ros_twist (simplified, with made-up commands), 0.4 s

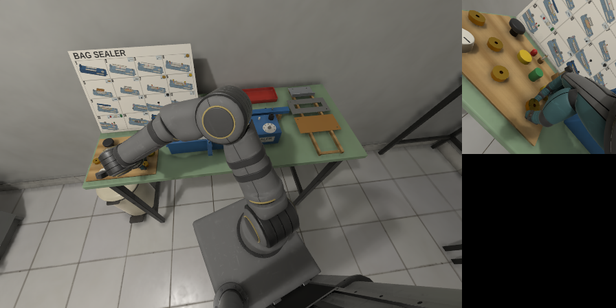R 437 277 799, 0 0 -100, 97 -22 0, 11, tips 13 23 104, 13 56 105, 6 37 56. Base. Head -25 57. Camera 3 130 1374, 49 -23 -84, -42 -91 0

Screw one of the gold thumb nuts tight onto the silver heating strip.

twist: {linear: {x: 0.008, y: -0.041, z: 0.106}, angular: {x: -0.01, y: 0.00, z: 0.16}}
gripper: {position: 0.000}
thumb: {thumb_x: 0.000, thumb_y: 0.000, thumb_z: 0.000}
index: {index_x: 0.000, index_y: 0.000, index_z: 0.000}
middle: {middle_x: 0.000, middle_y: 0.000, middle_z: 0.000}
cmd_vel: {linear: {x: 0.000, y: 0.000}, angular: {z: 0.000}}
head: {pan: 0.00, tilt: 0.00}
